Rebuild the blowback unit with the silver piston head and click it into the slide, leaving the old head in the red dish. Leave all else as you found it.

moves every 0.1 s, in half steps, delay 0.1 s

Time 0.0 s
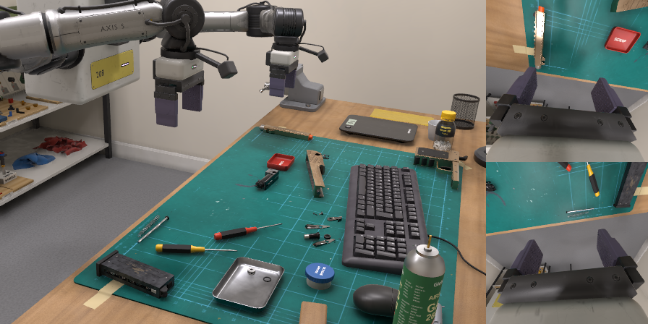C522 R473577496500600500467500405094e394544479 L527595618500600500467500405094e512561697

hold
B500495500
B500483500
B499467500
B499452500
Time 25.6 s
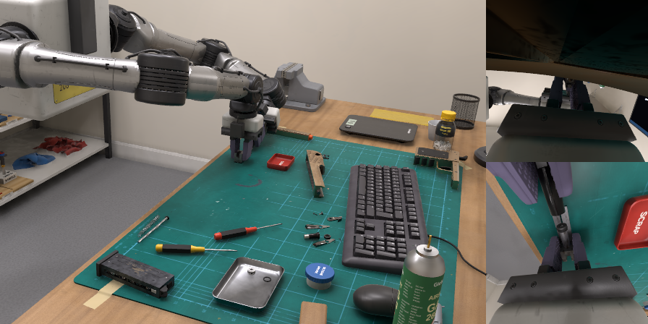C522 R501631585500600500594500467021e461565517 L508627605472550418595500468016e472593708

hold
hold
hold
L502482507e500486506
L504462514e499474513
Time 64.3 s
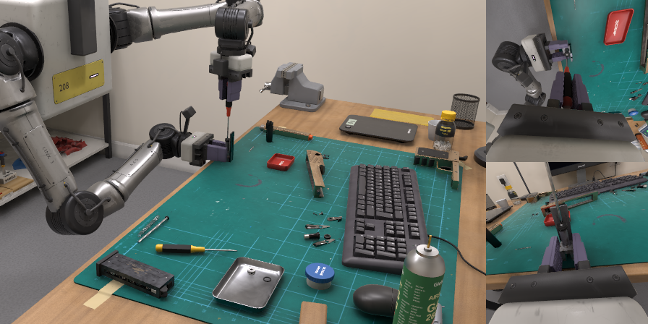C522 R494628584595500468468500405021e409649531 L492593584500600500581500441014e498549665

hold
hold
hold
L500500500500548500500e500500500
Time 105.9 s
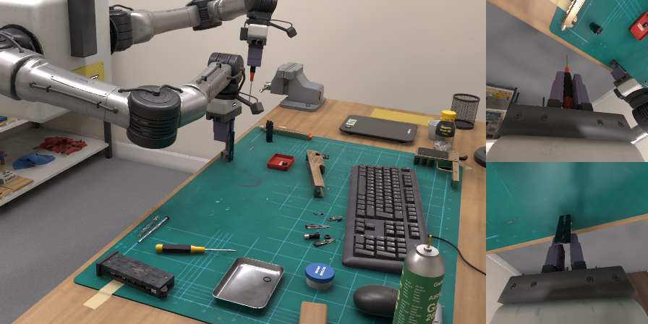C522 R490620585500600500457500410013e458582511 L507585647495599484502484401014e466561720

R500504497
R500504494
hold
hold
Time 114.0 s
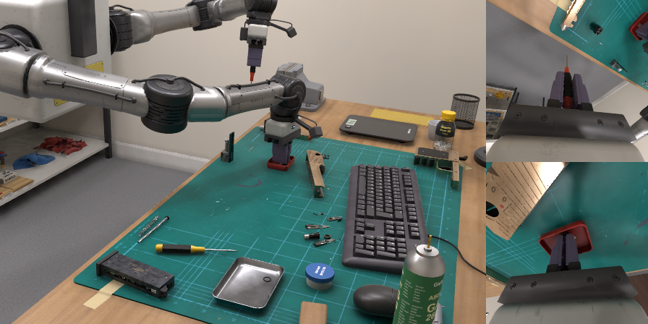C522 R527630580500600500447500415003e461581532 L507585647495599484502484401014e466561720

R497452500
R482434503
R461422505501496501500e502466462
R431430509501492501500e496470441
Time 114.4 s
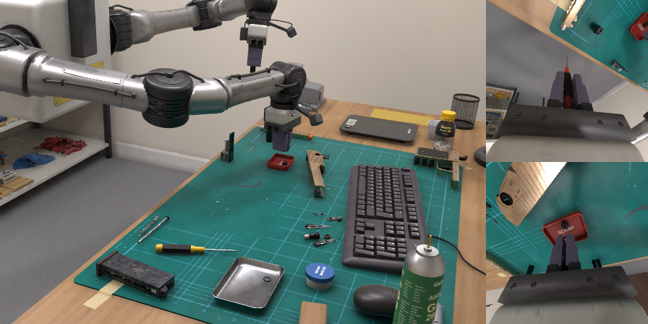C522 R526621580501600500446500416003e462577529 L507585647495599484502484401014e466561720

R409446510500488500500
R393456512499488501500
R393460515500488503500
R409470513500490503500
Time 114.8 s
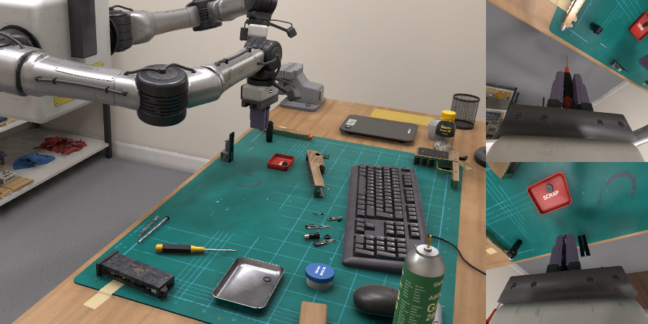C522 R509608582501600500453501412003e461573517 L507585647495599484502484401014e466561720

R425482509e494486473
R441492507e496472478
R455498506e496480483
R475502504e498496493
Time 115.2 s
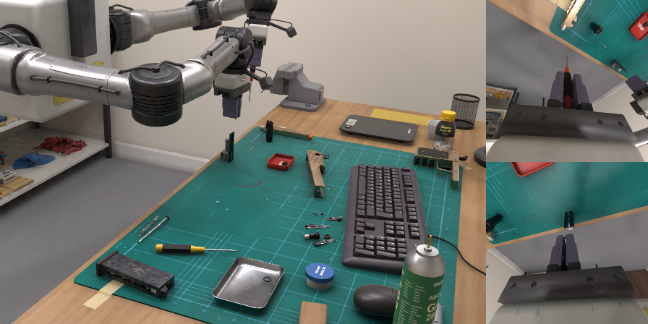C522 R493603584501600500457500410003e459570511 L507585647495599484502484401014e466561720

R490500502500498500500e498502496
R499502501500498500500
hold
hold
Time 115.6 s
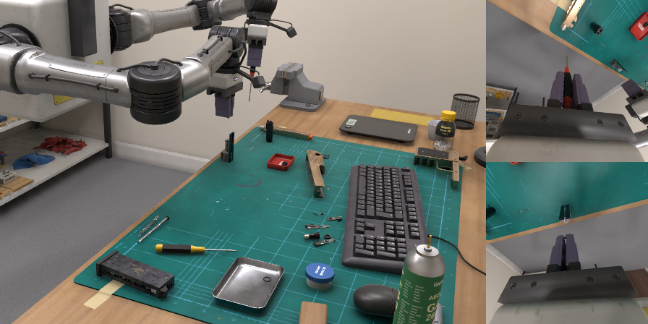C522 R490603585501600500457500410003e459569510 L507585647495599484502484401014e466560720

hold
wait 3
R500518500
R500538500
R499550499
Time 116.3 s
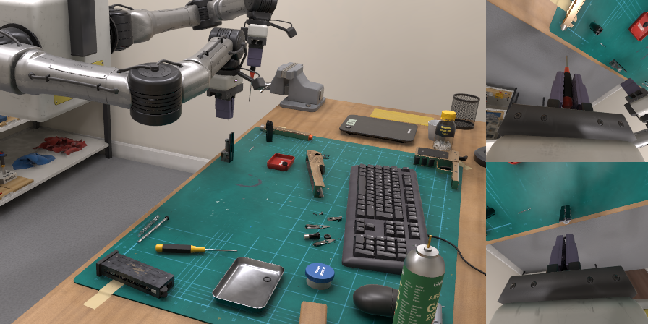C522 R490606585500600500457500410003e459570510 L507585647495599484502484401014e466560720

R500546500500498500500
R501540499
R501532499
R500518500
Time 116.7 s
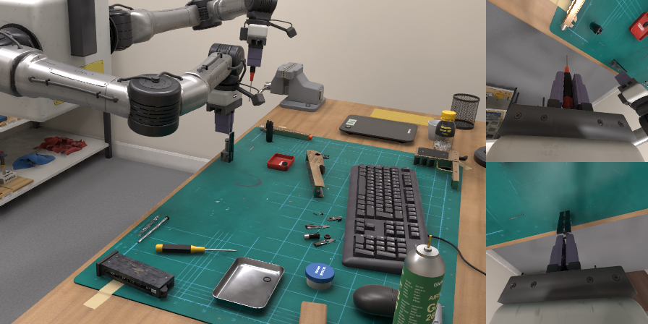C522 R490615585500600500458500409003e458575510 L507585647495599484502484401014e466560720

hold
hold
R500500500
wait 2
R500500500500498500500
R500504500
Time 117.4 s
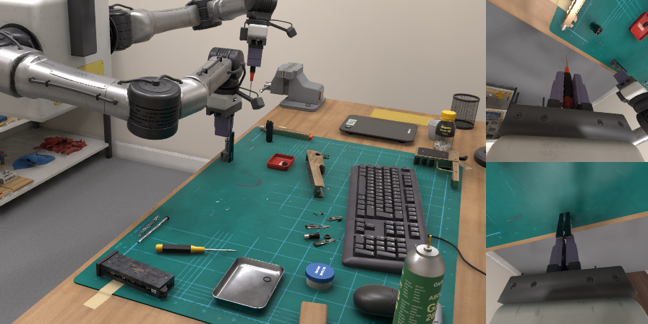C522 R490616585500600500458500409003e458577510 L507585647495599484502484401014e466560720

R500506500
R500508500
R500506500
hold
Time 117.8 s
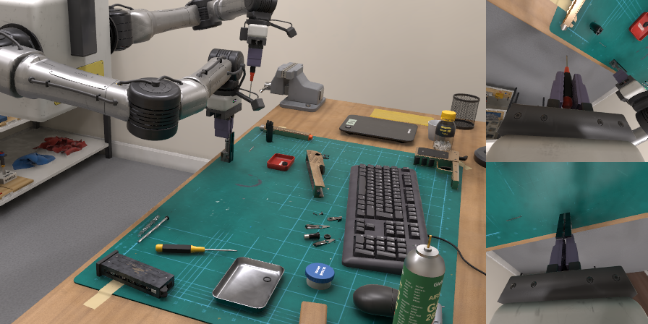C522 R490617585500600500459500409003e458577510 L507585647495599484502484401014e466560720

R501502499
hold
hold
R500500500500500500517
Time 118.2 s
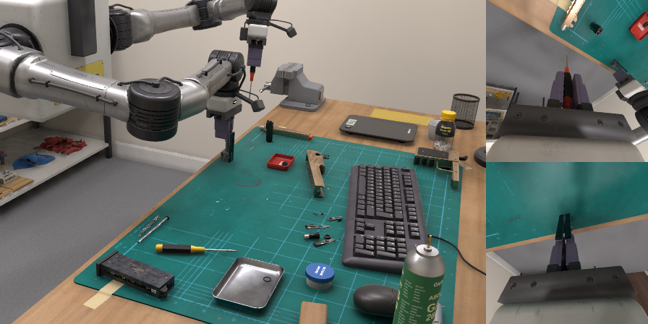C522 R490618585500600500459500409003e458578509 L507585647495599484502484401014e466560720

hold
hold
hold
hold
hold
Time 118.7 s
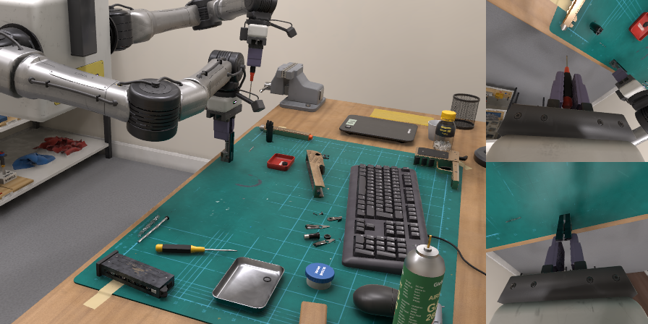C522 R490618585500600500459500409018e458578509 L507585647495599484502484401014e466560720

hold
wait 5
R492498503495496488520 L496500486500496500500
R483498507488490471500e503476497 L493500472501492501500
R481504507479488452500 L491500465503490500500
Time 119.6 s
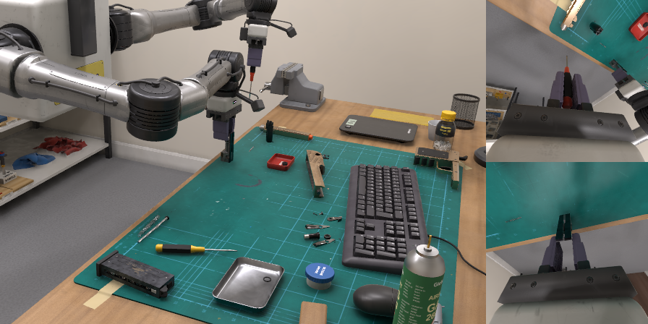C522 R489618585503600499460500409020e458577509 L507585646495599484503484401014e466560720

R485510505472492435500 L491500462503490500500
R495520503467498423500 L491500462501488501500
R504526501466506417500 L491500462501488501500
R510528498468508418500e514494571 L491500462501488501500
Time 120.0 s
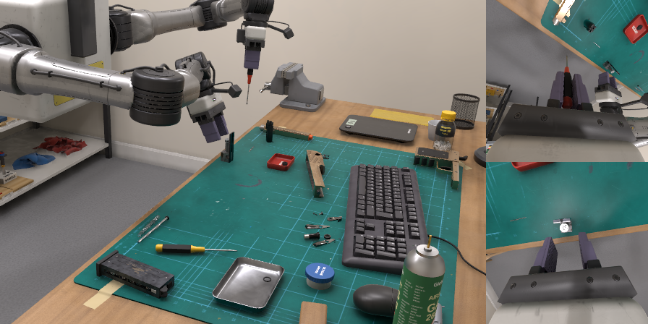C522 R486620586544588482464499407040e460571513 L505585638495599485511486402014e471560716

R508524499471508427500e512502577 L491500462503490500500
R504516498478506443500e508504560 L491500462501490501500
R503510500485504463500e504506544 L491500462501490501500
R501506499492502482500 L492500461501488501500
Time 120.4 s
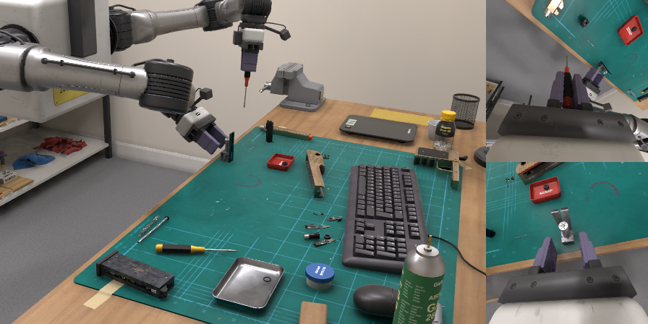C522 R488625586579550465459500409040e462571527 L503585631496599487519487403014e476559711

R501502499497502495500 L492500461503488500500
L491500462503488500500
L491500462500490500500
L491500462500490500500
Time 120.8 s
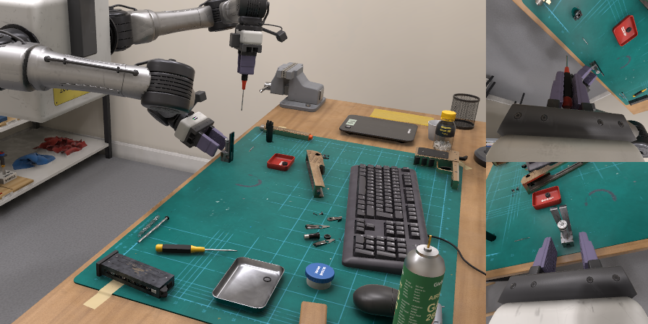C522 R488626585582542462458500409040e462572530 L501585623497599488527489404014e481559705

L491502462501490501500
L491502462503488500500
L492500461503488500500
L492500461501488501500
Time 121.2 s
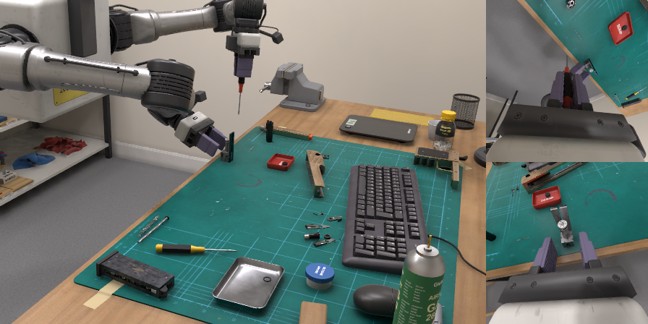C522 R488626585582543462458500409040e462572530 L499586615497599489534490406014e485558699

L492500464501490501500e518486468
L492502464501490501500
L491500462503488500500
L491500462501488501500
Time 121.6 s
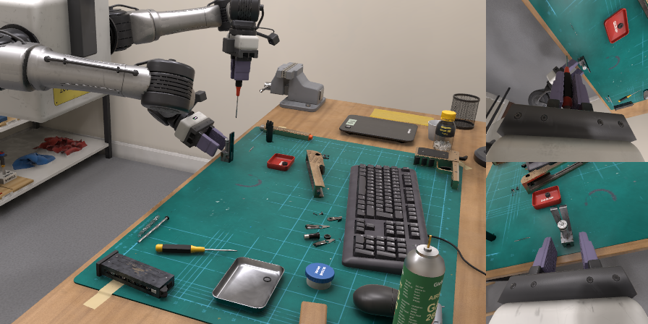C522 R488626585582543462458500409040e462572530 L498586607498599490541492409014e489556692

L491500462501488501500
L491500462501490501500
L492500461503490500500
L493500462503490500500
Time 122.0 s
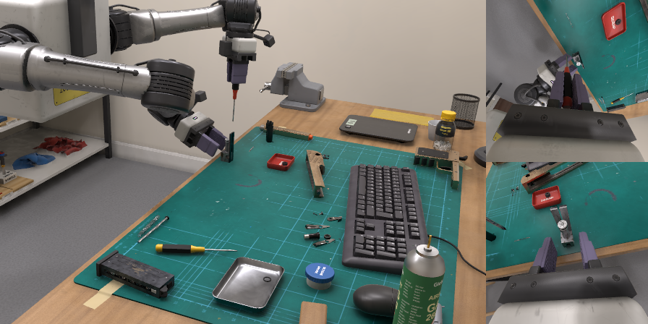C522 R488626585582543462458500409040e462572530 L496586600498600492549494413014e493555684

L493502462503488500500
L491502462501488501500
L491502462501488501500
L492506464504482498500
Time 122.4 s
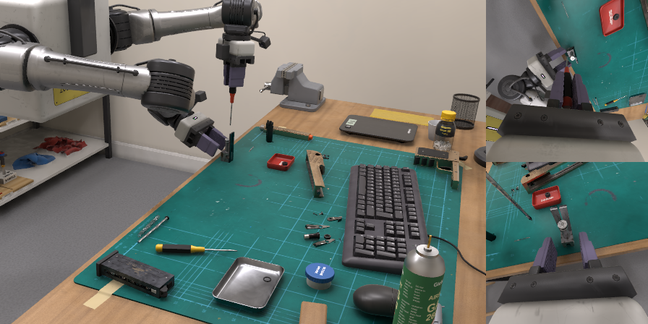C522 R488626585582543462458500409040e462572530 L494586592498600493556496417014e496553676

L495512466508476497500
L495514472510474498500
L496512478507478498500
L498508487504486498500
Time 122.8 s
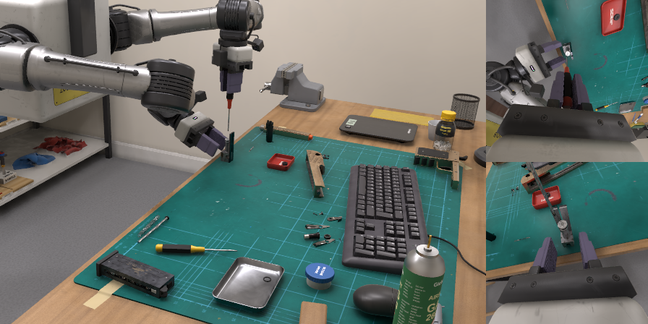C522 R488626585582543462458500409040e462572530 L493588585500600498568499426014e498552667

hold
hold
hold
hold
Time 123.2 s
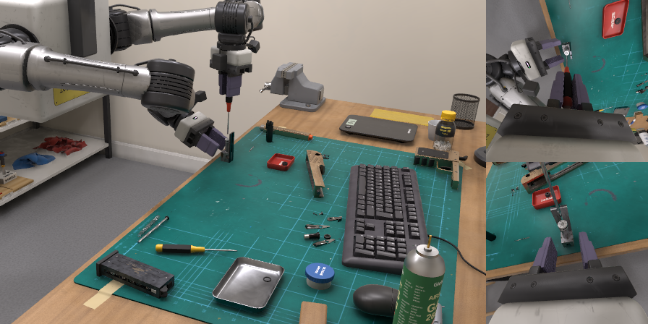C522 R488626585582543462458500409040e462572530 L493589583500600500572500431014e499552664

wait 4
R512506495 L500500500500488500500
R522512490499498499500 L500502500501478501500
R528516487 L500506503501474501500
R523514489 L500512503500478500500
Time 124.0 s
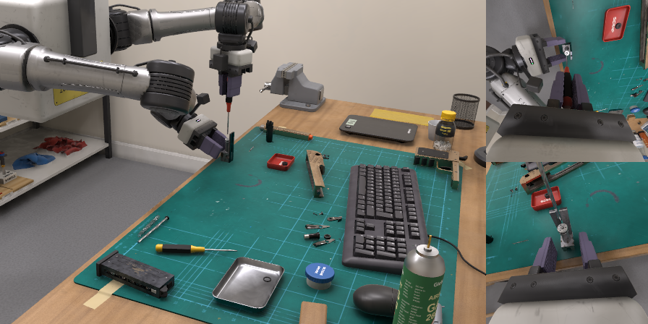C522 R491627584583542462459500409040e462572529 L493590583500600500578500438014e499552664

R514508493
L500504500500496500500
L500500500
R500500500500500500469
hold
R500500500
